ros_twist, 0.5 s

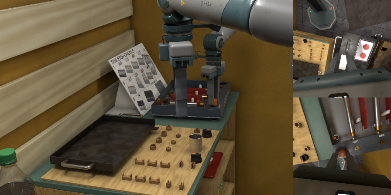R 324 -453 944, 0 0 -100, -65 -76 0, 30. L 542 328 1199, 0 0 -100, 0 100 0, 28. Base. Camera 629 1234 1528, -1 -95 -31, -100 3 -6

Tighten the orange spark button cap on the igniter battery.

right_twist: {linear: {x: 0.000, y: -0.001, z: -0.001}, angular: {x: 0.01, y: -0.01, z: -2.05}}
right_gripper: {position: 0.000}
left_twist: {linear: {x: 0.000, y: 0.000, z: 0.000}, angular: {x: 0.00, y: 0.00, z: 0.00}}
left_gripper: {position: 0.028}
cmd_vel: {linear: {x: 0.000, y: 0.000}, angular: {z: 0.000}}
